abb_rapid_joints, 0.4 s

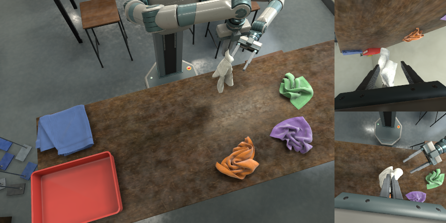R joints 124 -3 -89 61 -59 105 -109, 570 111 413, 0 0 -100, 3 100 0, 5. L joints 34 81 -38 137 -112 16 15, 545 228 233, 65 -73 -21, 74 67 0, 77. Torso joints 716. Base. Camera 1141 -300 1238, -40 7 -91, 27 96 -4
T_ROB_R: MoveAbsJ [123.9,-3.4,-88.5,60.6,-59.4,105.1,-109.4], vmax, fine, tool0;
T_ROB_R: g_MoveTo 4.7;
T_ROB_L: MoveAbsJ [34.4,80.7,-37.6,137.0,-112.2,16.3,14.9], vmax, fine, tool0;
T_ROB_L: g_MoveTo 77.2;
Set_torso [715.8];
Set_base [0.0,0.0,0.0];

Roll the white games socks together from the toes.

T_ROB_R: MoveAbsJ [125.0,-3.4,-90.4,61.0,-57.9,103.8,-94.3], vmax, fine, tool0;
T_ROB_R: g_MoveTo 4.3;
T_ROB_L: MoveAbsJ [31.1,72.2,-34.3,138.8,-124.9,24.1,23.0], vmax, fine, tool0;
T_ROB_L: g_MoveTo 72.8;
Set_base [-0.1,0.0,0.0];
